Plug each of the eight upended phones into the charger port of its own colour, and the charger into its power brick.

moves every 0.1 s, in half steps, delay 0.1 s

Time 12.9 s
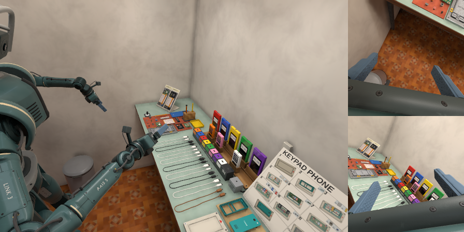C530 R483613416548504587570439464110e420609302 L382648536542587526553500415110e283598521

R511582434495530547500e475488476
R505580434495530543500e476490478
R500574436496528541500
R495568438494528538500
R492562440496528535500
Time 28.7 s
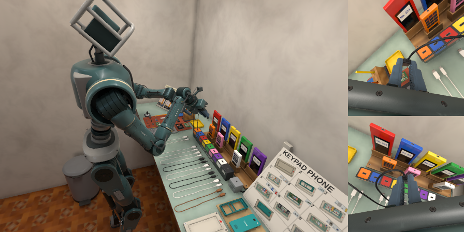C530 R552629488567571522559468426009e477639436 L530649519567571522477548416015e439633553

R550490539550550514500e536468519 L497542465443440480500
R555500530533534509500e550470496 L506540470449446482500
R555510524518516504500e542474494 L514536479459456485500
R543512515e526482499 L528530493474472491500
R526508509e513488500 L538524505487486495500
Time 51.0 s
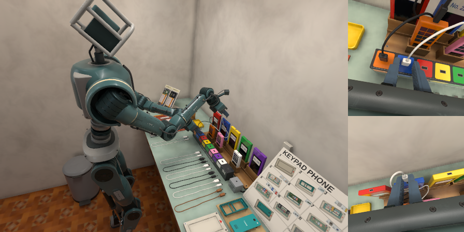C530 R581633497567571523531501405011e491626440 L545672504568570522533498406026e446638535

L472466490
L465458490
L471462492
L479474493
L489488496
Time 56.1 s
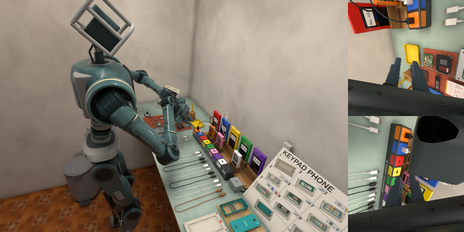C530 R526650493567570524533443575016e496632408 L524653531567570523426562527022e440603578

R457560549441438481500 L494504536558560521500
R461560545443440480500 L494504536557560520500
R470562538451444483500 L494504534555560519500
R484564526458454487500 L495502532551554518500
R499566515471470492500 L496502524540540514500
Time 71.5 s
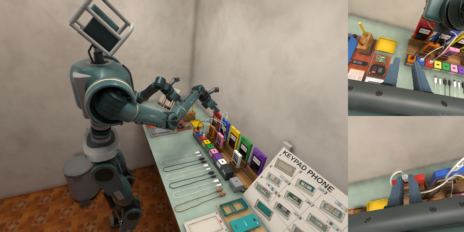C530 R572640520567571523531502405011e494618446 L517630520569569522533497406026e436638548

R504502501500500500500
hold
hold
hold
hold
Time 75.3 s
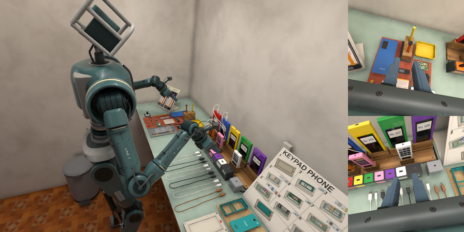C530 R554645429567571524533500406026e467641371 L506645566567571523533500406026e399628571

B494479499
B493473498
R501500498 B492469497
B491468497
B491469498
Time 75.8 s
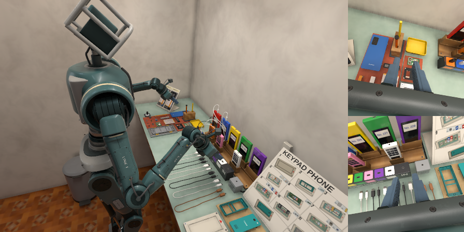C530 R555645414567571523532500405026e467641355 L508645551567571523532500405026e401628556

B492470498
B493474498
B494480498
B496486499
B498493499
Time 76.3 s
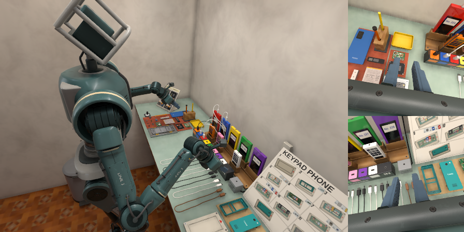C530 R556645398567571523532500405026e467641342 L509645535567571522531500405026e403628542

hold
hold
hold
hold
hold
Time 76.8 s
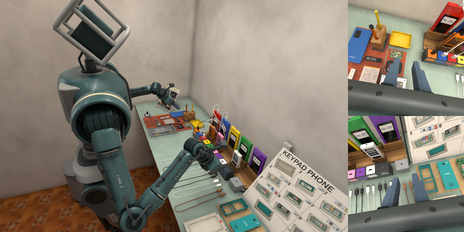C530 R555645397567571522532500405026e467641341 L509645535567571522531500405026e403628542

hold
R501502504492492497500 L504504489508508503500
R499504508481480494500 L507506473519520506500
R501508515466464489500 L512512451536538512500
R501510523454450485500 L518518432549552517500
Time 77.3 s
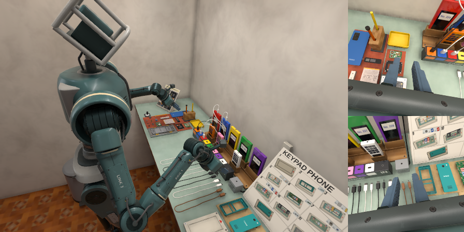C530 R555646398567571522541489410026e470638338 L510646530567571522521511403026e406627542

R499510527446442484500 L522520423557560519500
R499512527442440483490 L521522418559562520494
R501512528443438481500 L522522417561564520500
R499512527443438481500 L522522417561564520500
R499512527442438483500 L522520417559564520500
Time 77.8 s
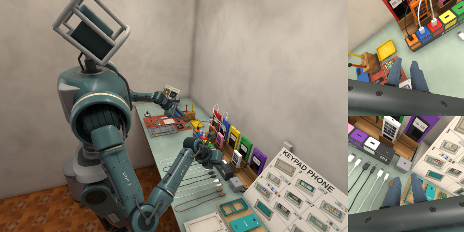C530 R556649406567571522573443462016e480629332 L516651508567570522462559429020e422628540

R501512528442440483500 L522522417559564520500
R501512528443440481500 L522522417561564520500
R499512527443438481500 L521522418561564520500
R499512527442438483500 L521520418561564520500
R499512527442440483500 L523520419558564522500
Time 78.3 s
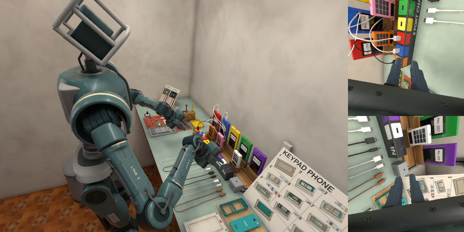C530 R555652413567571522560430540016e489622333 L522657486567570522427568504020e442626532

R501512528442438483500 L524520417558564522500
R501512528442438483500 L522522417561564520500
R499512527442438483500 L521522418559564520500
R499512529443438481500 L522524423557562519500
R499512527445440482500 L520532439553556518500
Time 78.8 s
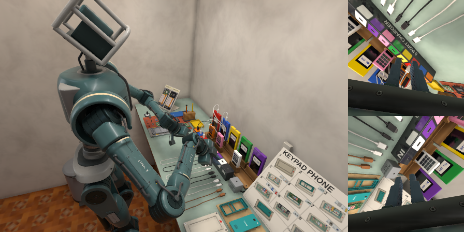C530 R556656421567571522509463593016e497617337 L529663463567571522443530576020e461620518

R500510525448446485500 L518544460544548515500
R500506519461460489500 L516556482527532509500
R498504512477474492500 L516562497513516506500
R498502506489488496500 L509548503
L506530502
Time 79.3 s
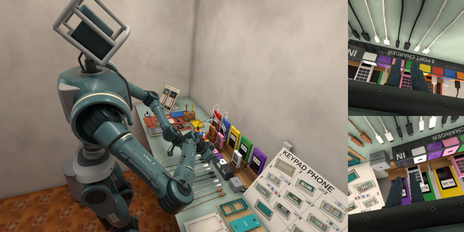C530 R555658426567571522471498596016e501614340 L533675456567571522469500595020e466619511

L504514501
L500504500e504496499
hold
hold
L509510503
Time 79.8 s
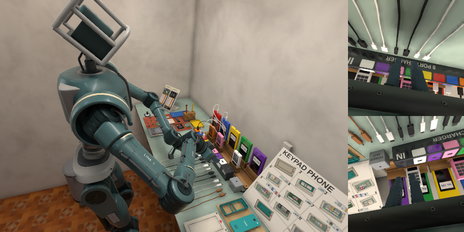C530 R555658426567571521469500595016e502614341 L534679456567571522469500595020e466620510

L521522507501498498500
L527532509
L530534510500498500500
L527528509
L519522506
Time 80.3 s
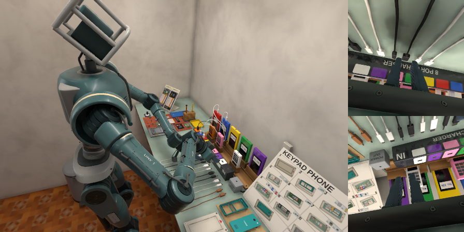C530 R555658426567571521470500595016e502614341 L540686458567571523468500595020e466621506

L513516506
L511512504
hold
hold
R502502501 L502504501500500500480
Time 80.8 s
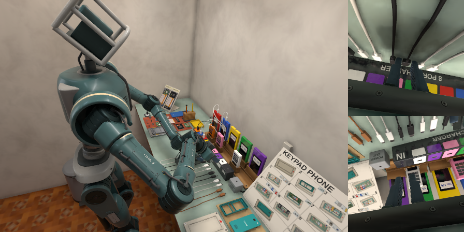C530 R555658426567571521470500595016e501614341 L543689459567571523468500595020e466622504

hold
hold
hold
hold
hold
L500494506
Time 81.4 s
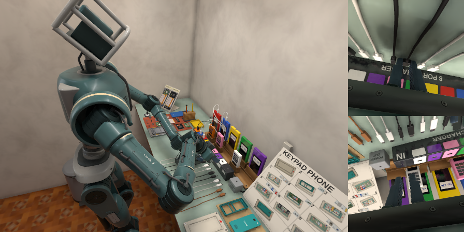C530 R555658426567571521470500595016e502614341 L543689458567570523468500595015e466622504

R499502502 L496482511
R490504511 L489462521
R477508524500498500500 L475450536
R459518545 L461450559
R442526565 L449454576
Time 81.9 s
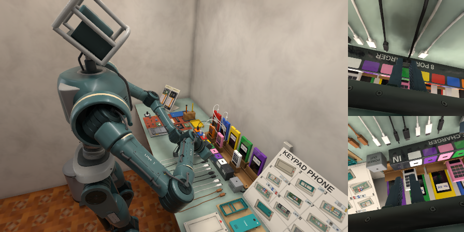C530 R550660432567571522469500595016e502617345 L538680467567571523468500595015e464618517

R433528575 L441456588
R433530575500498500500 L440456592
R447538563 L440460590
R467544548 L445462583
R489552528 L458472562499500502500
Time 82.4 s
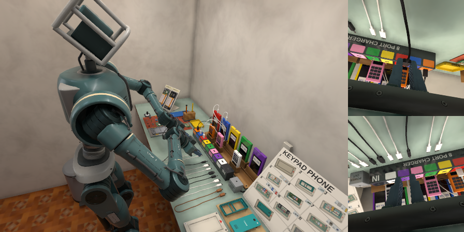C530 R535670450567571523468500595016e500628362 L522668491567570523468500595015e448609541

R506554513 L475484538
R509544503 L490492518500500500500
R508526503
R504512501
hold
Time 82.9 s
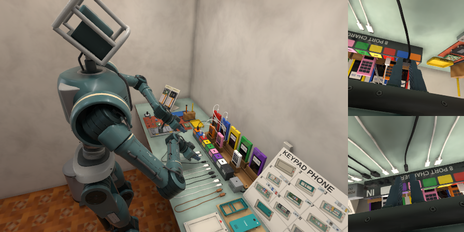C530 R537679452567571523468500595016e498630364 L518666496567571522468500595015e443606546

hold
hold
R509510503500504500500
R520522509500508500500
R525530513500512500500
R528534511500514500500
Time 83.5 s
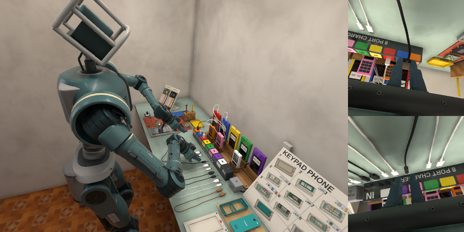C530 R540683453568571520472500596016e497632369 L518666496567571522468500595015e443606546

R527530509500512500500
R521522507
R516516503
R511512504
R506506502
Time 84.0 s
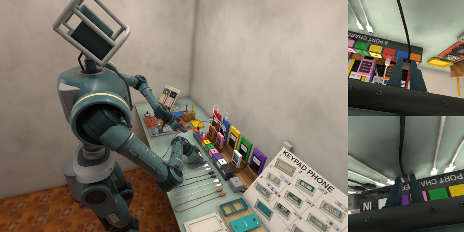C530 R546689455569571515478500598015e496633374 L518666496567571522468500595015e443606546

hold
R504506499500500500485
hold
hold
hold
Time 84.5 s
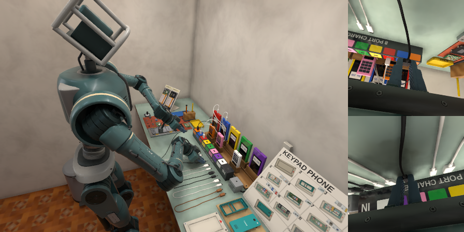C530 R546689455569571516478499598009e496633374 L518666496567571522468500595015e443606546

hold
hold
R502488494 L511488499
R500464494 L524470498
R496426492502502501500 L545444492498498499500e532470494
R495402490508508501500 L558426490494494498500
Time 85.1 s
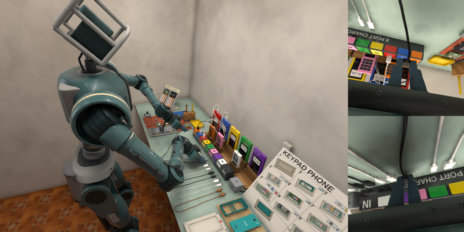C530 R546684454569571516478500598009e498631371 L522661496567571522468501595015e447603545

R501404484521522505500 L561422489485484495500
R508416482537538508500 L554430491472470490500
R515430482551550511500 L547440491457454483500
R518440479561560514500 L542448493448442480500
R518444477564564515500 L540452492443440481500
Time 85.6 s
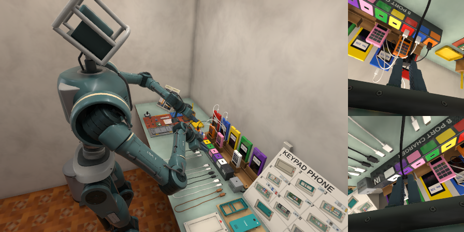C530 R547662450569571517505472596009e499629367 L536644493567571522448523582015e454600541

R518444479564564515500 L537458491441440480500
R518444479563564515500 L529476482443438481500
R518444479562564517500 L520496471443438481500
R520444479564564517500 L513520460444440479500
R520444479564564517500e474524533 L507536454444440479500
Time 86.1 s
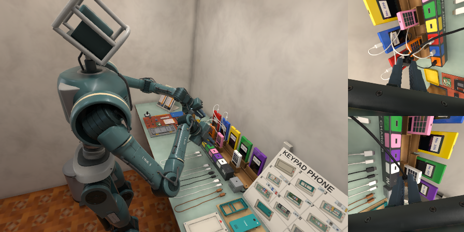C530 R552646444568571519559432544009e493635367 L544635489567571522425564518015e459608533

R521448482564564517500 L503542453443438481500
R525452489564566517500 L503542453441438480500
R535464503563566519500 L504542451442440478500
R543474517563564519500 L502542450444440479500
R548480527561564518500 L502542450443440481500e489546433
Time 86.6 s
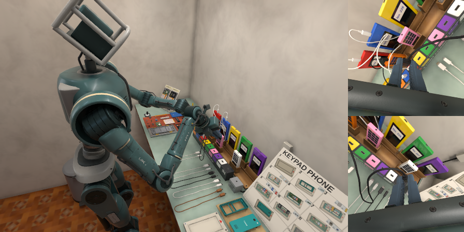C530 R560632441567571521571448452009e487640384 L546647475567571522456562435015e457628512

R551486530561564518500 L504540451443440481500
R554490533558558517500 L504540451441440480500
R555494531550550515500 L504542451443440481500
R557502525533534509500 L510540459449446483500
R556510521516516503500 L516536470456456485500
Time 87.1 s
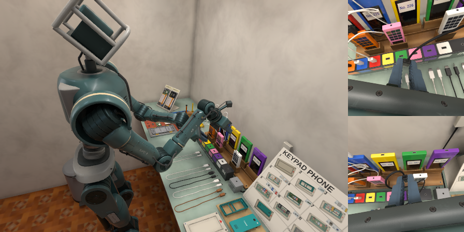C530 R573629449566571523539494408009e487635401 L547657462567571522507524403015e453637496

R545512517506506500500 L530530487472472490500
R528508510 L541524503487486496500
R514504503 L537514510
L523508508
R500498500 L511502504
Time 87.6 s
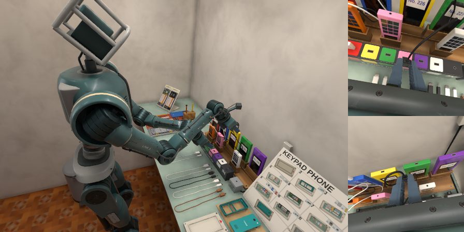C530 R583631453567571524531502405009e491630405 L555665460567571522532500405015e455637486

hold
L500500500
hold
hold
L504512501499498497500
L509522503497496497500
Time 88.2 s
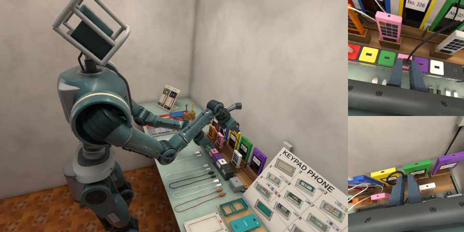C530 R583631453567570524532502405009e491630404 L557666460567570522532499405015e455636486

L513520504499498497500
L516510508
L513508506
L506510502
L499516502499498502500
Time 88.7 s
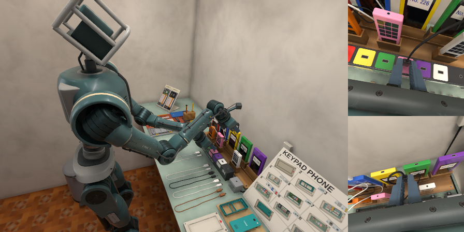C530 R583631453567570524532502405009e491630404 L560670461568570523533499406015e457636485

L497524503499498504500
L494530504498498506500
L492534506499498508500
L490536505501498511500e503498503
L489538507
